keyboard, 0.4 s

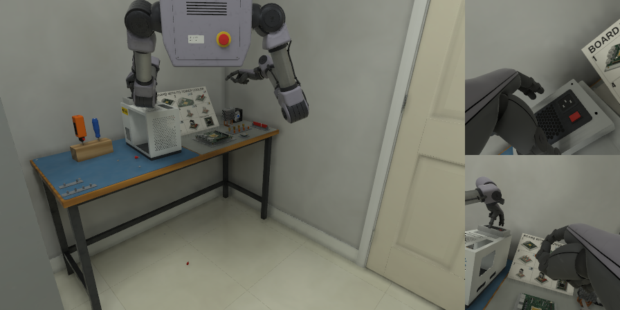R 13 243 1504, -61 79 7, -53 -47 71, 0, tips 33 78 95, 26 110 121, 5 40 64, -11 38 58, -27 36 55. L -521 305 1616, 1 100 1, 65 0 -76, 96, tips 16 12 123, 26 -106 124, 5 -107 125, -11 -40 66, -27 -38 59. Base. Camera 1353, 0 38 92, 100 -1 0

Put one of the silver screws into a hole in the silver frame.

L> r13
